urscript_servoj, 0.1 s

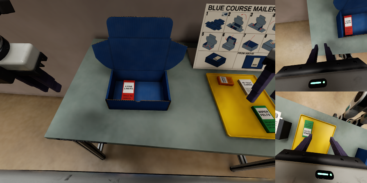R joints 119 65 -125 92 -74 96 15, 397 -425 134, -26 -2 -97, -13 99 1, 80. L joints 104 72 -87 135 92 -92 63, 374 273 192, 26 0 -97, 0 -100 0, 28. Torso joints 387. Base. Head 2 54. Camera 143 2 497, 59 2 -81, 3 -100 0
servoj([2.0781, 1.1382, -2.1733, 1.6143, -1.2911, 1.6803, 0.2620]) # right
rq_move(96) # right
servoj([1.8214, 1.2606, -1.5143, 2.3526, 1.6010, -1.6047, 1.0964]) # left
rq_move(200) # left
set_torso([0.387])
set_base([0.000, 0.000, 0.0000])
set_head([0.0282, 0.9401])

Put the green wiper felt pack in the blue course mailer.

servoj([2.0798, 1.2313, -2.1789, 1.5229, -1.3527, 1.7156, 0.1761]) # right
servoj([1.8214, 1.2594, -1.5146, 2.3516, 1.6006, -1.6057, 1.0967]) # left
set_head([0.0292, 0.9372])
